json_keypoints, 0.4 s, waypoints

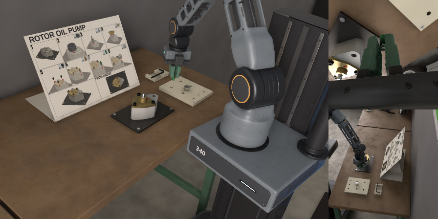R -56 -418 124, 0 -1 -100, -86 50 0, 10. Base. Camera 832 405 737, -61 -58 -55, -74 67 11
{"arm": {"points": [-56.0, -416.4, 243.7, -43.6, -425.0, 123.7, -69.3, -410.0, 123.6]}, "base": [0.0, 0.0, 0.000]}

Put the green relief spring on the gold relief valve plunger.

{"arm": {"points": [29.9, -406.0, 231.0, 40.0, -407.4, 111.0, 20.0, -406.9, 111.0]}, "base": [-0.1, 0.0, 0.000]}
